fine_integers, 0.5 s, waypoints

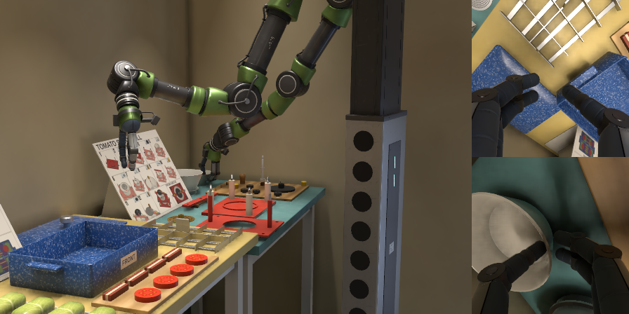R 681 -238 34, 27 -7 -96, -93 24 -28, 9, tips 0 -13 145, 12 13 147, -12 13 147. L 353 631 253, 0 0 -100, -79 61 0, 27, tips 0 23 145, 12 -21 147, -12 -21 147. Base. Camera -733 1902 536, 50 -85 -16, -86 -51 0
68108,-23824,3388,-18122,23288,-3280,865,0,-1295,14528,1151,1260,14665,-1152,1300,14652,35277,63057,25300,-13785,28192,24,2706,0,2280,14528,1152,-2136,14676,-1151,-2136,14676,0,0,0

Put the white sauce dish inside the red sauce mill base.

68120,-23826,3390,-18154,23306,-3261,38,0,-397,14288,1151,403,14455,-1152,209,14465,35286,63067,25302,-13813,28264,77,2632,0,2240,14593,1151,-2136,14694,-1151,-2136,14694,12,-23,-10
